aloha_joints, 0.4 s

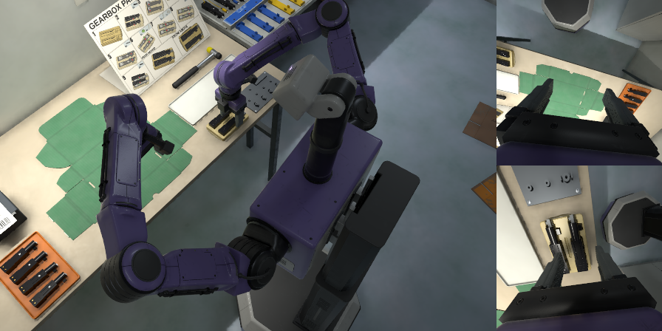R joints 122 47 49 115 -55 -79 -3, 451 -196 62, 0 0 -100, -99 12 0, 60. L joints 152 44 54 107 96 111 -167, 427 189 310, 0 0 -100, 0 100 0, 94. Torso joints 687. Base. Camera -108 499 1260, 29 -41 -86, -82 -57 0
[2.648, 0.760, 0.938, 1.864, 1.680, 1.933, -2.907, 1.00, 2.123, 0.821, 0.852, 2.015, -0.958, -1.371, -0.051, 0.64, 0.687, 0.000, 0.000, 0.000]

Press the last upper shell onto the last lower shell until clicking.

[2.645, 0.758, 0.937, 1.860, 1.680, 1.933, -2.909, 1.00, 2.273, 0.849, 0.892, 2.039, -0.766, -1.530, -0.023, 0.64, 0.686, 0.000, 0.000, 0.001]
